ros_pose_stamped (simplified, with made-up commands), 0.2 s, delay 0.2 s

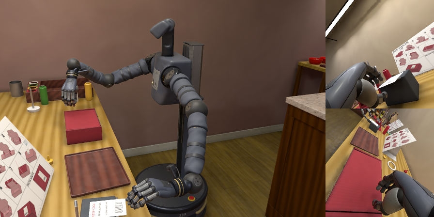R 596 -4 925, 0 0 -100, 29 96 0, 25, tips 15 27 125, 21 67 125, 4 67 125, -13 67 121, -27 70 109. L 422 816 863, 85 11 -52, -49 -20 -85, 29, tips 15 -25 124, 21 -69 125, 4 -69 125, -12 -69 122, -28 -71 109. Base. Camera 554 1522 1480, -28 -88 -37, -96 29 2
right_pose: {position: {x: 0.5963, y: -0.0043, z: 0.9246}, orientation: {x: -0.146, y: -0.989, z: -0.002, w: 0.001}}
right_gripper: {position: 0.0250}
right_thumb: {thumb_x: 0.0153, thumb_y: 0.0270, thumb_z: 0.1246}
right_index: {index_x: 0.0209, index_y: 0.0667, index_z: 0.1254}
right_middle: {middle_x: 0.0039, middle_y: 0.0673, middle_z: 0.1253}
right_ring: {ring_x: -0.0128, ring_y: 0.0670, ring_z: 0.1215}
right_little: {little_x: -0.0275, little_y: 0.0698, little_z: 0.1092}
left_pose: {position: {x: 0.4219, y: 0.8161, z: 0.8630}, orientation: {x: -0.692, y: 0.531, z: -0.346, w: 0.347}}
left_gripper: {position: 0.0288}
left_thumb: {thumb_x: 0.0151, thumb_y: -0.0249, thumb_z: 0.1241}
left_index: {index_x: 0.0211, index_y: -0.0686, index_z: 0.1252}
left_middle: {middle_x: 0.0040, middle_y: -0.0689, middle_z: 0.1254}
left_ring: {ring_x: -0.0123, ring_y: -0.0693, ring_z: 0.1217}
left_little: {little_x: -0.0277, little_y: -0.0713, little_z: 0.1093}
base: {forward: 0.0000, left: 0.0000, turn_left: 0.000}

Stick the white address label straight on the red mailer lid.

right_pose: {position: {x: 0.5958, y: -0.0044, z: 0.9213}, orientation: {x: -0.146, y: -0.989, z: -0.002, w: 0.001}}
right_gripper: {position: 0.0253}
right_thumb: {thumb_x: 0.0155, thumb_y: 0.0270, thumb_z: 0.1240}
right_index: {index_x: 0.0209, index_y: 0.0669, index_z: 0.1249}
right_middle: {middle_x: 0.0039, middle_y: 0.0676, middle_z: 0.1248}
right_ring: {ring_x: -0.0129, ring_y: 0.0670, ring_z: 0.1215}
right_little: {little_x: -0.0276, little_y: 0.0691, little_z: 0.1093}
left_pose: {position: {x: 0.4219, y: 0.8162, z: 0.8595}, orientation: {x: -0.692, y: 0.531, z: -0.346, w: 0.347}}
left_gripper: {position: 0.0286}
left_thumb: {thumb_x: 0.0151, thumb_y: -0.0248, thumb_z: 0.1250}
left_index: {index_x: 0.0211, index_y: -0.0687, index_z: 0.1253}
left_middle: {middle_x: 0.0039, middle_y: -0.0688, middle_z: 0.1254}
left_little: {little_x: -0.0277, little_y: -0.0711, little_z: 0.1093}
